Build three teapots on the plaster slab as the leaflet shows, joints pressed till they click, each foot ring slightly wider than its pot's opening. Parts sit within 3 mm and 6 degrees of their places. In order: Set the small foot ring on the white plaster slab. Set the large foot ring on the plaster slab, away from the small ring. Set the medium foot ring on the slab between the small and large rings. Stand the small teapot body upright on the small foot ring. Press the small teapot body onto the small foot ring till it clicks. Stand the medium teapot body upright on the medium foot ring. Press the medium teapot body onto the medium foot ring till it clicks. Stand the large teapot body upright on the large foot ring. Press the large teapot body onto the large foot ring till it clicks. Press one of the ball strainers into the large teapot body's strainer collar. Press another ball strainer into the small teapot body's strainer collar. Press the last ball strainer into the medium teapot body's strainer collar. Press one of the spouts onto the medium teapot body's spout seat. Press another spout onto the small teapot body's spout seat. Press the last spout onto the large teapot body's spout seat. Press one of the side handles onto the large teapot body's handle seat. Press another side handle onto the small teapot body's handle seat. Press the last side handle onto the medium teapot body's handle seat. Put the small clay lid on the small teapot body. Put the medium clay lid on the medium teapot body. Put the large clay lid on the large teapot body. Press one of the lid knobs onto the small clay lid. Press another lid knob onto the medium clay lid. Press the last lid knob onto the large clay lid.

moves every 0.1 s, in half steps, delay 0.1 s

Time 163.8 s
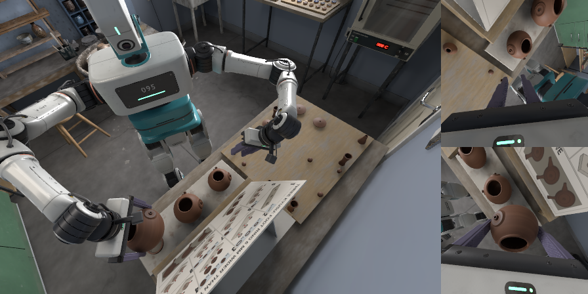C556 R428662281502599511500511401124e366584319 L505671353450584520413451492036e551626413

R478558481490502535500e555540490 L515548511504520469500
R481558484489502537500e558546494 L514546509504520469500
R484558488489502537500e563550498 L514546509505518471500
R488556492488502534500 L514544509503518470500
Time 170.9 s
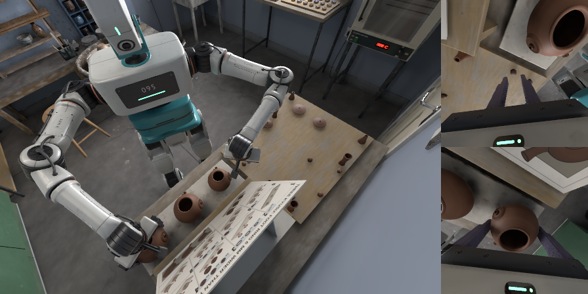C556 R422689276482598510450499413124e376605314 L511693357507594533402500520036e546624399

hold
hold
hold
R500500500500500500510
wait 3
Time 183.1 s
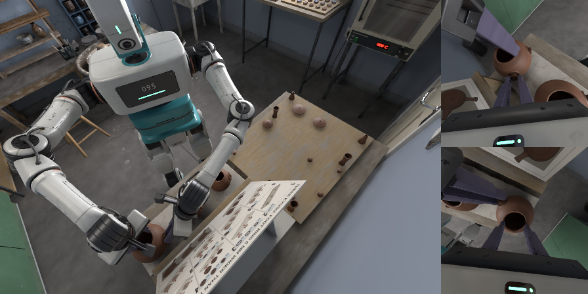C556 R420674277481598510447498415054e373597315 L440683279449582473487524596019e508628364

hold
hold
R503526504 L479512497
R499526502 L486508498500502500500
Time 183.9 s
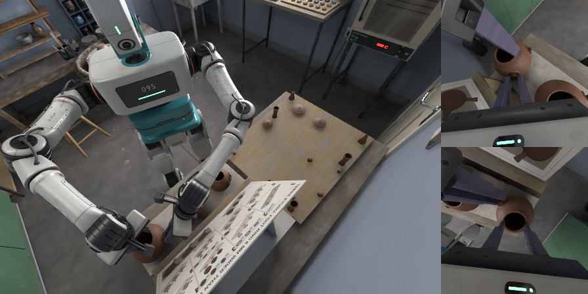C556 R420674277482598510446498416054e373597315 L440683279449582472488525596019e509628364

hold
hold
R496516503 L503500499
R497508501 L499502497500500500511
R499506502
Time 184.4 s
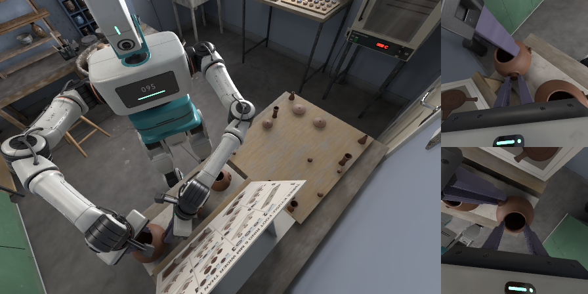C556 R420674277482598510446499416054e373597315 L440683279449582473487525596019e509628364

hold
hold
R499504502 L500500500
R498496499500500500500 L505494503
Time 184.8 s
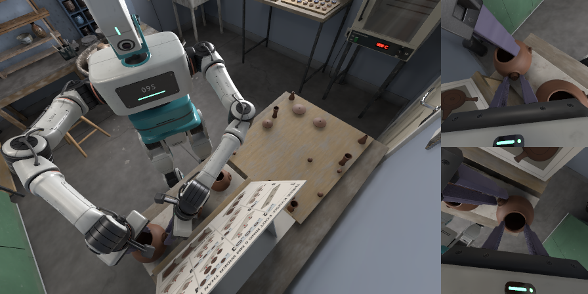C556 R420674277482598511446499416054e373597315 L440684279449582472488525596030e509628364

R498484499498500499500 L511488505
R500470500 L518482508
R503460504499498497482 L525476512500500500506e526478510
R519442516497494492500 L543454522503500495500e535462514
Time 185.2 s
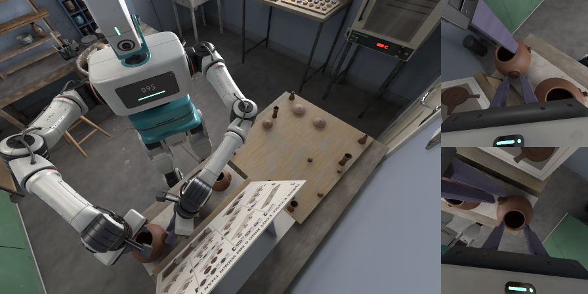C556 R419670277482598510446499416054e372595316 L442681280449582472488525596030e512627365

R537426530496490485500 L558432536505498489500
R558434547495484478500 L569430552508496484500
R573454561495482473500 L574444563509494480500
R581474567495482473500 L577458571509494480500
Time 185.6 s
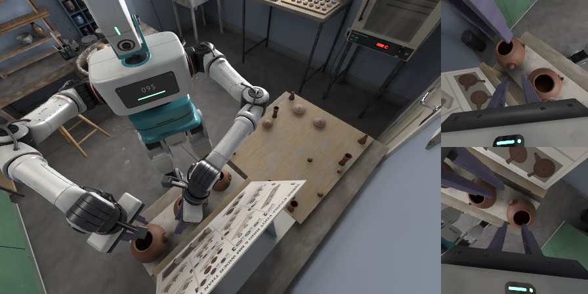C556 R427657283493600506453501412036e368587318 L454668288456586474487523597036e521617370

R584484570495482473500e488482507 L580468575511494481500
R585494573495480473500 L583474578511494481500
R585498573494480471500 L584480579511496481500
R585506573494482471500 L584486579510496478500
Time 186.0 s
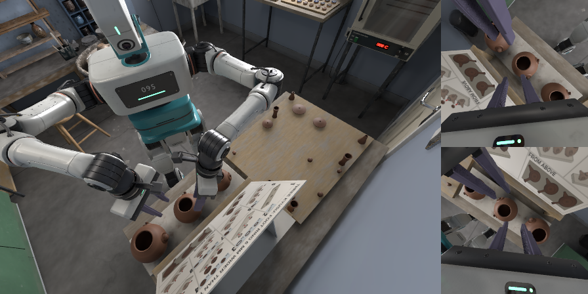C556 R445652298512599501467505406036e365583319 L471660304470593478485519597036e533608380

R584512570496482471500 L587488578510494478500
R583518572495482473500 L591492575512494479500
R583524572493482472500e520510496 L594496573511494481500
R580532570494480471500e522514495 L595500571511496481500
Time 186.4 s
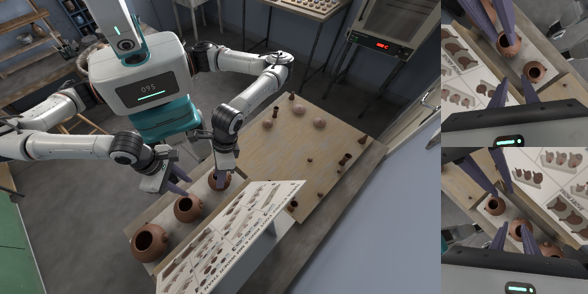C556 R464655314532595500482506402036e367585319 L490657321485597483484514598036e542604393

R577540567494480471500 L598504570510496478500
R571552560493482472500 L598506564510494478500
R562562551495482473500 L603510559512494479500e522500557
R541560535495484478500 L605514554511494481500e518500552
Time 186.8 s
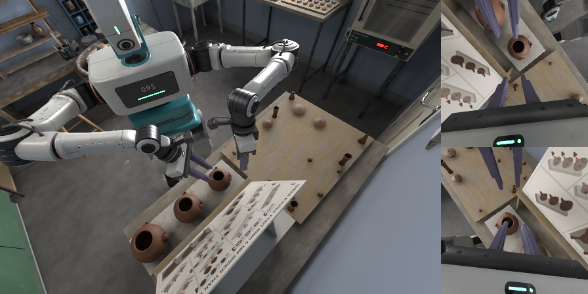C556 R480663329551586501497503400036e373589317 L510658336501599489482511598036e548603406

R519550516497488483500 L605516549509494480500e515504549
R506530505 L604520546510494478500
L607522541510494478500
L607528535509494480500
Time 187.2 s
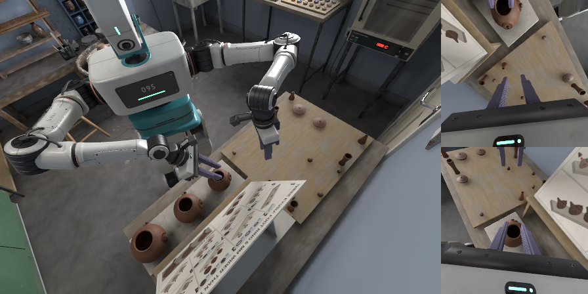C556 R486674334561579504506500400036e376597316 L533661347516599497479506597036e552604418

L607534530507494479500
L607540526508494477500
L603544520508494477500
L599554515509494480500
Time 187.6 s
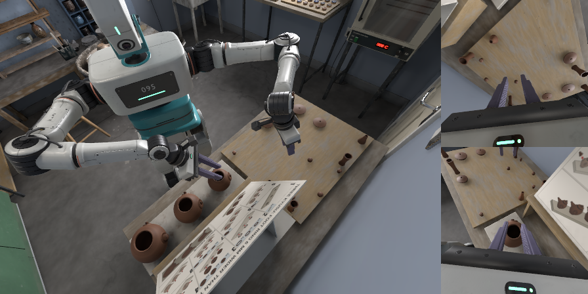C556 R486674334561579504506500400036e376597316 L557668354530595505475503597036e553608424

L593562513509494480500e500510496
L583572512507494479500
L569578508506496478500
L548572507506496483500
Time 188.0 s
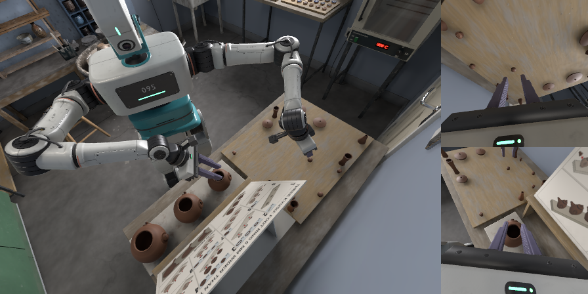C556 R486674334561579504506500400036e376597316 L577682358543589513470500596036e553611423

L525556503503498488500
L509530500501500494500
hold
L499500497
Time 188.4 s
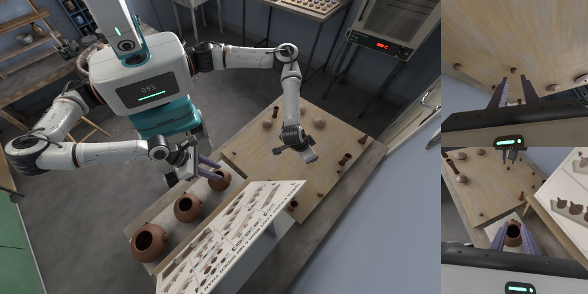C556 R486674334561579504506500400036e376597316 L585694359551584517469500595036e553616419

L498500499500500500500
L500502500
L505514503
L510528502
L512534503
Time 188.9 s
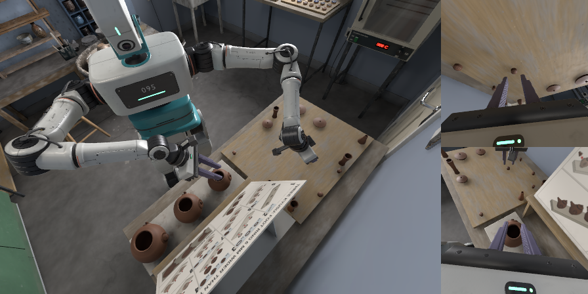C556 R486674334561579504506500400036e376597316 L585695359551584517469500595036e553616419

L510534502
L507526503
L504518502
L502508501
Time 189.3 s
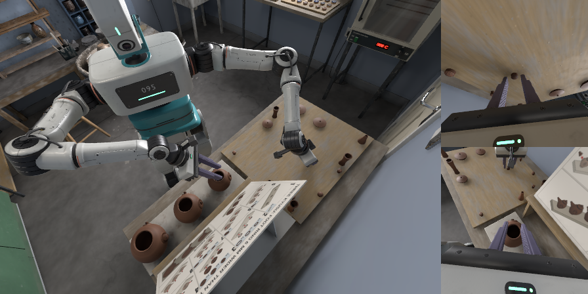C556 R486674334561579504506500400036e376597316 L587702360551584517469500595036e553618418

hold
hold
L500500500500498500464
hold
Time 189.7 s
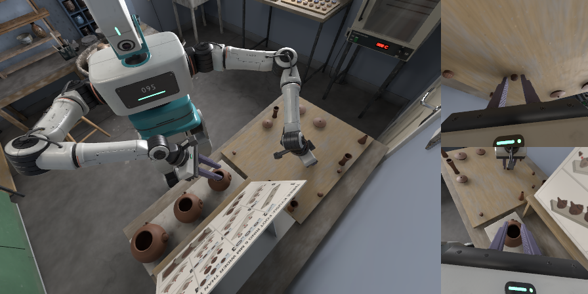C556 R486674334561579504506500400036e376597316 L587703360551584517469500595036e553619418

hold
hold
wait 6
L499498502
hold
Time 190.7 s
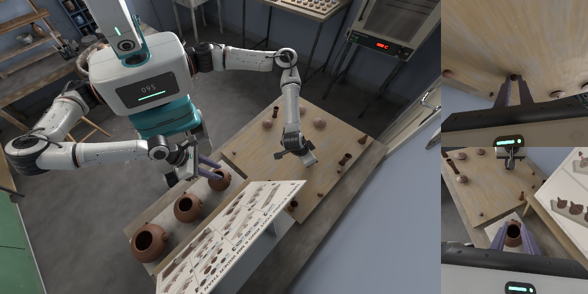C556 R486674334561579504506500400036e376597316 L587703360551584518468500595019e553619418

hold
L502500501
hold
L500500500
L498494499
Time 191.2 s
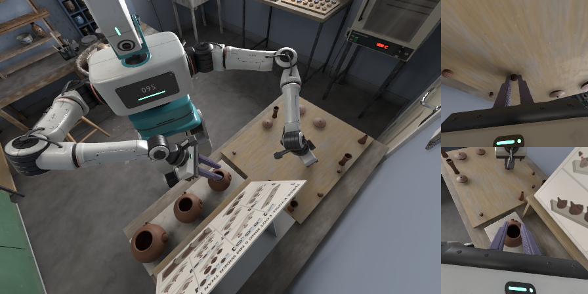C556 R486674334561579504506500400036e376597316 L587703360551584518468500595019e553619418

L496488498
L498480499
L495472497499500502500
L471458491497502512500
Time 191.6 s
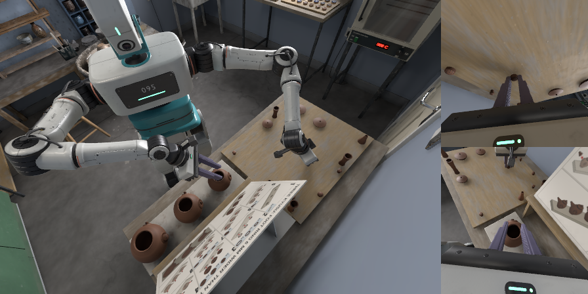C556 R486674334561579504506500400036e376597316 L587699360551584518468500595019e553618419

L443450485496502522500
L423456482493502530500
L413468479490502535500
L407476477491502538500
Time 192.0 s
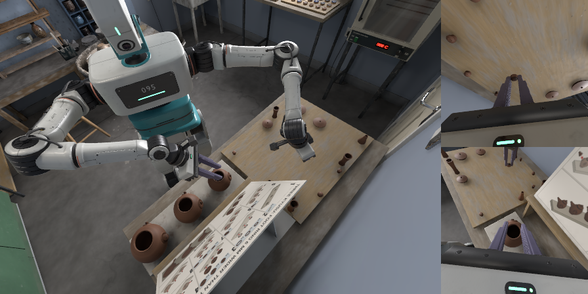C556 R486674334561579504506500400036e376597316 L576691357539591513469499595019e553615421

L404480475491502538500e499490497
L404484475489502537500e500492500
R500502500 L403486477489502537500e500498500
R502512501 L403488477491504538500e500502500
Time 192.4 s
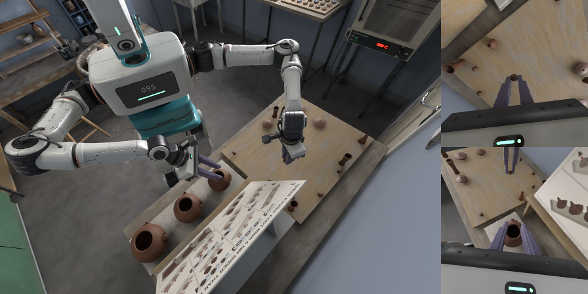C556 R486674334561579504506500400036e376597316 L553685351509599505472498596019e553613422

R504520500499500497500 L401490476491504538500
R503520499 L401490476489502537500
R500516500 L401492476489502537500
R500512500 L401494476489502537500
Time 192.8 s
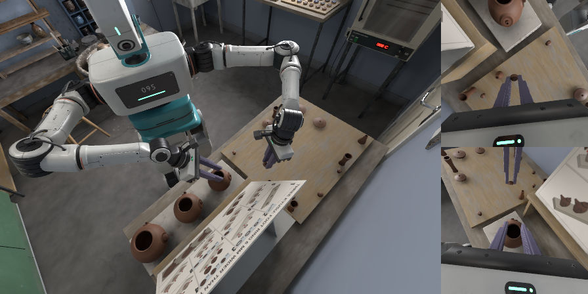C556 R487677334562578504506500400036e376599315 L531683345482598497474498597019e553614422

R500512500 L402498474489502537500
R501512498 L404502475489504537500
R499516497e506500501 L407508477489504537500e497518492
R499518497 L429516482493502530500
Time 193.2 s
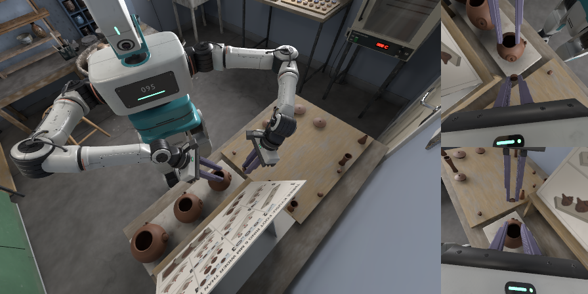C556 R487678334563578504506500400036e376600315 L510683340456589491477499597019e553618420

L452520489494500522500
L477514493497500512500
L495504497
hold
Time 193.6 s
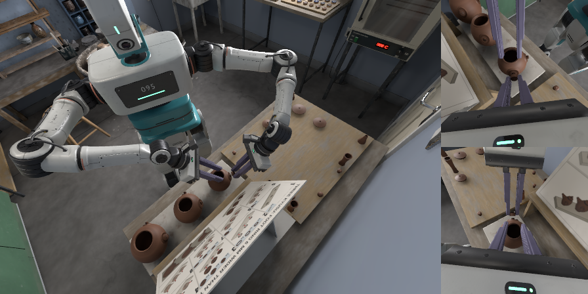C556 R487678334563577504506501400036e376599315 L500686338444582488478499598019e553621419

hold
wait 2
L504502497
hold
hold
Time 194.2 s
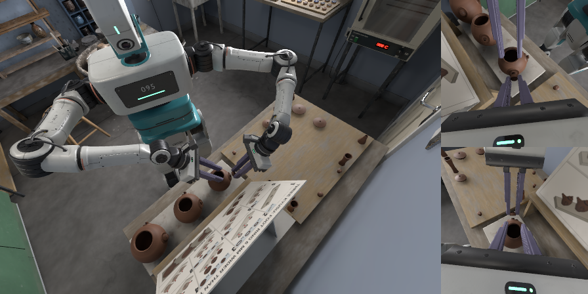C556 R487678334563577504506501400036e376599315 L501686338444582488478499598019e553621419

hold
R499520497497500505500 L498504499
R497522496498500508500 L496506498
R496526498 L495508497
R496530498 L493506497
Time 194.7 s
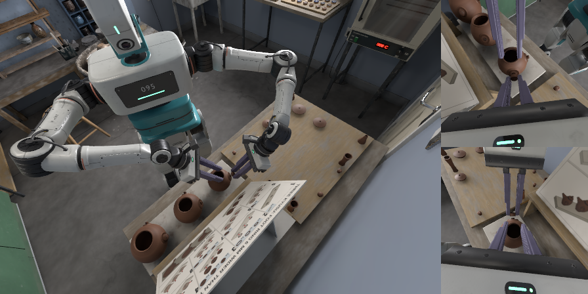C556 R487678334562578505506501400036e377599315 L500687338444582488478499598019e553621419

L491506496
L491508496
R498530499 L490508498
R500530500 L487508499
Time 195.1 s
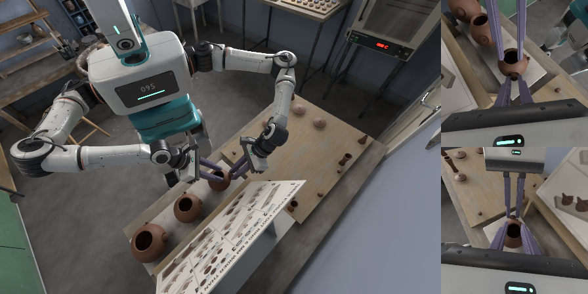C556 R487678334562578505506501400036e377599315 L498687337445582488478500597019e552622418

R502528501 L484512497
R504528500 L479516497501502503500
R504528502498500504500
hold
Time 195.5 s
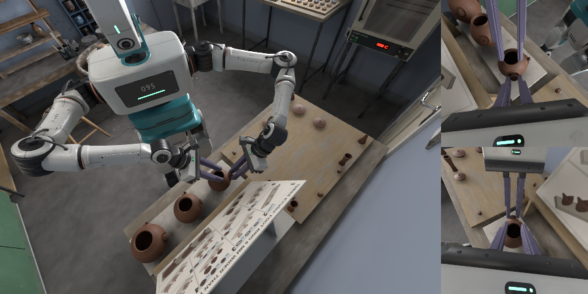C556 R487678334562579504506501400036e377599315 L498687337445583487478500597019e552622417

hold
R502528501 L486512498
R500530500 L490508498499500502500
R498530499 L496506498
R496530498 L500502500
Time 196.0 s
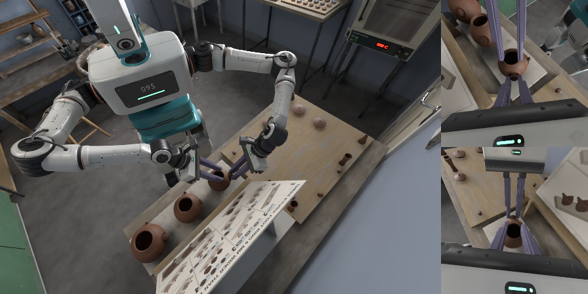C556 R487678334562578504506501400036e377599315 L498687337445583488478500598019e552622418

L503500499502500501500
L507498499
R495530497497502507500
hold
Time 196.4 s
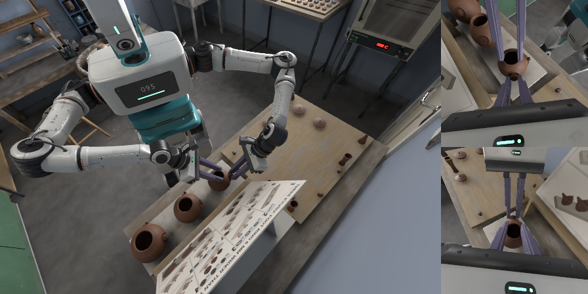C556 R487678334563578505506501400036e376599315 L498687337445583488478500598019e552622418

hold
hold
R497518496498500504500 L504500500
R499508497 L503500499500500500511
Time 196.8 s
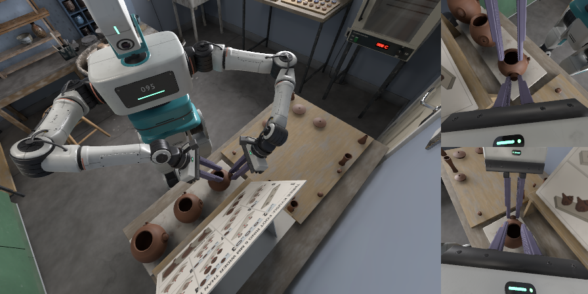C556 R487678334563578504506501400036e377599315 L498687337445583488478500598019e552622418

R498506499
R498506499497500501500
hold
hold
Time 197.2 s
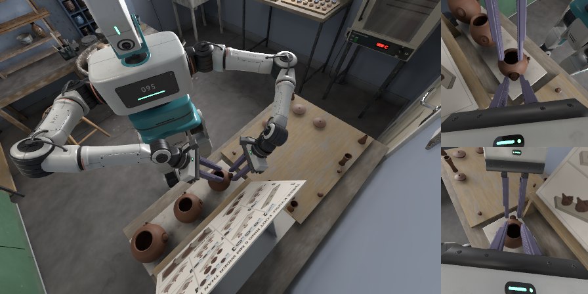C556 R487678334563578504506500400036e377599315 L498687337445583488478500598030e552622418

L500502500
R500504500 L500502500
R498494499 L504496500
R497482501500500500500 L513490501
R499470502 L520482505
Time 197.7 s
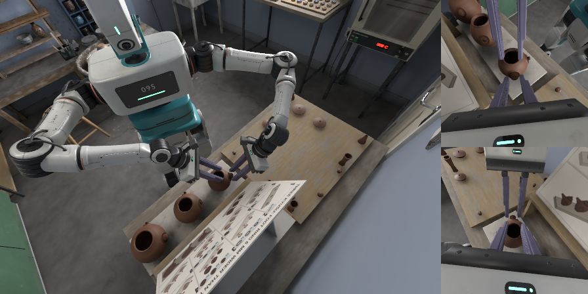C556 R487677334562578504506500400036e376599315 L499687337445583488478500598030e552622418

R496464498502500501509 L526474506499498502506
R480450482502504505500 L536454503499490502500
R460442462500510509500 L547432502497480501500
R444454445499514511500 L557426500496472503500
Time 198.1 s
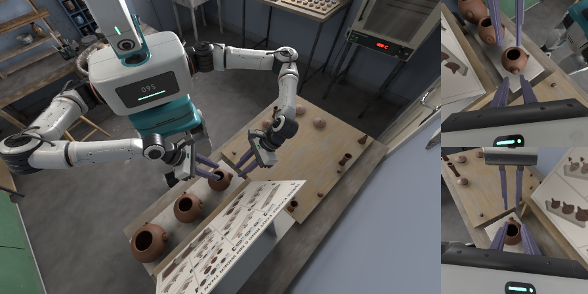C556 R484668331561580503504501400036e373595316 L506678338445582484473500596030e553620422

R435474436500516513500e450476508 L567432498496466503500
R431490430501516516500e453484507 L576442493496464503500e503480546
R427502429501516516500e456494504 L581450492496464503500
R428518431501516516500 L589462489496464503500
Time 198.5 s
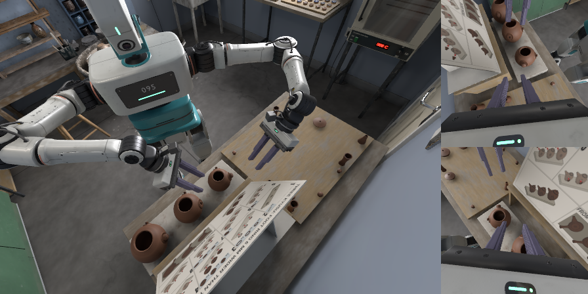C556 R469663317552585497492501400045e362590317 L521664337449580468449502586036e554616433

R435530436501516516500 L594472487496464503500
R453540454500512513500 L595482485496464505500
R473540477500508509500 L598492484496464505500
R489526490499506506500 L599504482496464503500
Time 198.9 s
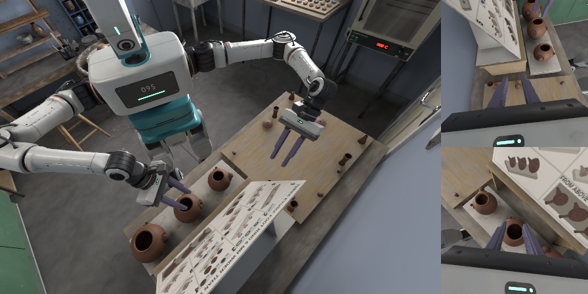C556 R457669306543590493482501402045e355591317 L542658334458577453428503569036e554614439

L597514481497464501500
L595526480495462502500
L592536479495462502500
L585546478496464503500
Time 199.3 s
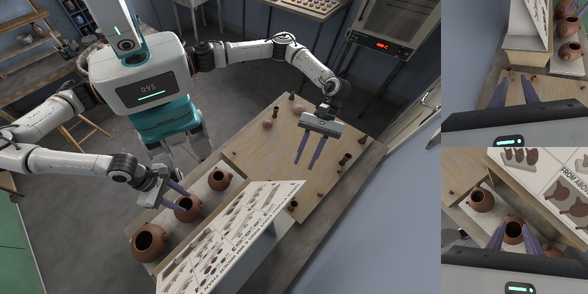C556 R456671305541591492480500402045e356592317 L563662331471575441411502546036e554616440

L577556476496464503500
L568566477496464500500
L559574477496462500500
L546582477496462503500
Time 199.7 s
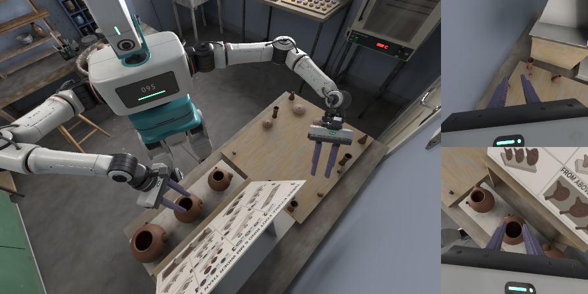C556 R456671305541591492480500402045e356592317 L579675326487573433402501521036e554618438

L534584478496464503500
L519572482496472500500e500510485
L508552488496480500500
L503526495497488501500
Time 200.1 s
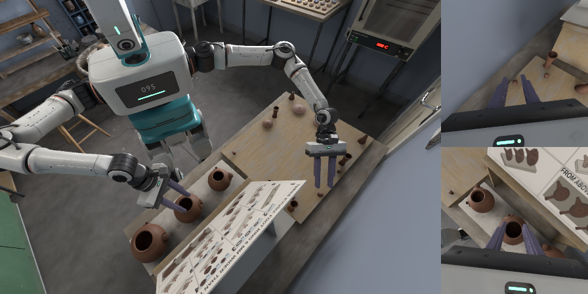C556 R457671305541591492480500402045e356592317 L586690322500571430400500499036e554622435

hold
hold
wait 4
L498500499
hold
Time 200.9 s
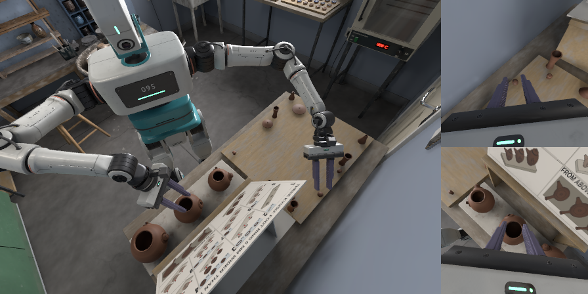C556 R456671305541591492480500402045e356592316 L586693321504570429400500494036e554623434

hold
hold
L502514496
L502528490503500499500
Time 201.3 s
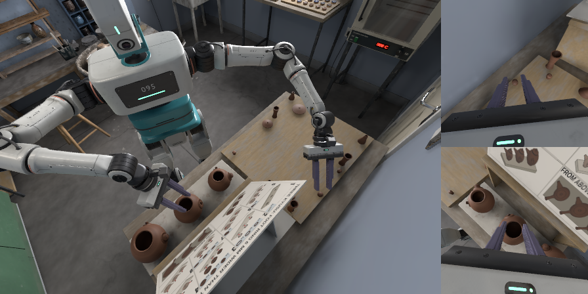C556 R456671305541591492480500402045e356592316 L586694321504570429400500494036e554623434

L501534487
L503530488
L502524490
L501518494
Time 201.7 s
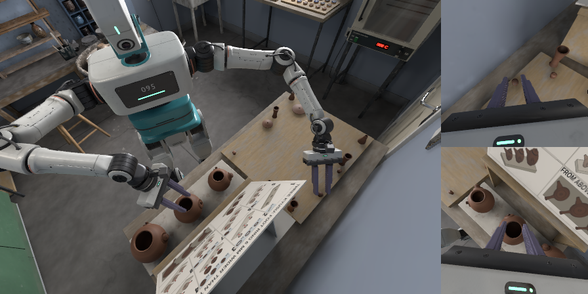C556 R456671305541591492480500402045e356592316 L587700319504571430400500494036e554625430

hold
L500502500
hold
L500500500500500500464
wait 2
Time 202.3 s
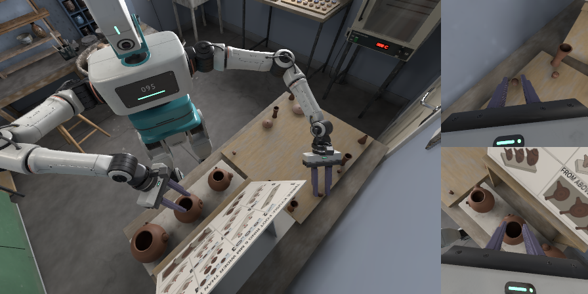C556 R456671305541591492480500402045e356592316 L587702318504571430400500494036e553627428

hold
hold
hold
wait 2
L498496499
